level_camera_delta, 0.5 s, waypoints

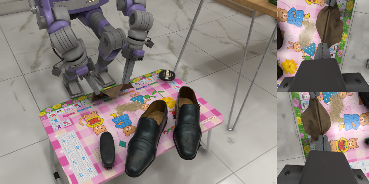R -148 621 773, 33 94 10, 28 1 -96, 2. L -42 621 840, -24 94 -25, -73 0 68, 2. Camera 979, 1 63 78, 100 -1 0

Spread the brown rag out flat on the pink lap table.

R529547454500500500499 L528547453500500500498
